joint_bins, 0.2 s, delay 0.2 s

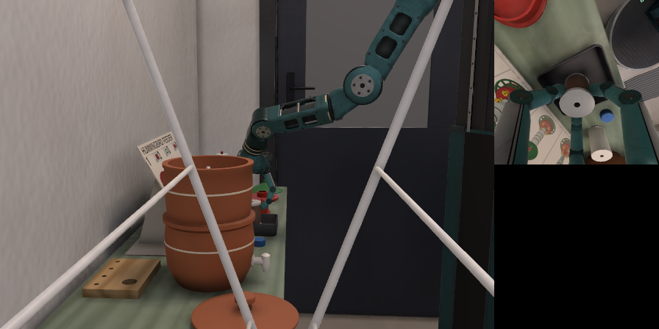R joints 34 22 55 -37 -53 -117, 427 -296 75, -1 -1 -100, -17 99 0, 44, tips 0 -29 152, 26 15 152, -27 16 152. Torso joints 831. Base. Camera 857 1001 418, -30 -94 -17, -95 31 -1

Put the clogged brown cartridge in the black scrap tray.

128 129 126 127 129 129 50 128 128 128 128 128 128 128 128 128 128 128 128 128
